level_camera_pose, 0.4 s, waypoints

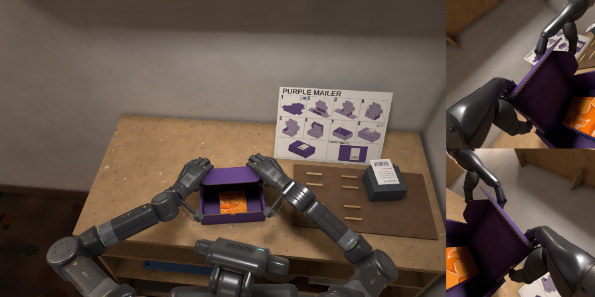R 65 1067 754, -27 78 56, -55 -60 58, 62, tips 14 8 124, 21 86 126, 4 85 125, -13 86 122, -27 85 110. L -117 1068 746, 22 79 58, -49 60 -64, 62, tips 14 -8 124, 21 -86 125, 4 -85 125, -12 -86 122, -27 -88 109. Base. Camera 1241, -4 77 63, 100 5 0
R516767438473578556445440558062t500500500i500500500m500500500r500500500l500500500 L471767436522579558451560436062t500500500i500500500m500500500r500500500l500500500 B500500500

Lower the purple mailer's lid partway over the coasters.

R516772433473564571446428544060t502501500i500498500m500500499l499504499 L471772431521564574451572451061t503499500i500501500m500501500l500500499
